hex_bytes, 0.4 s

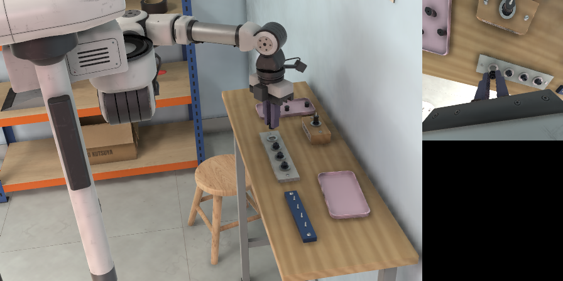R 105 715 1236, 0 100 0, 61 0 -79, 14. Base. Camera 1579, -4 52 85, 100 7 0

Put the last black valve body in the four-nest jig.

7F680285D7FF80D800E91800800800
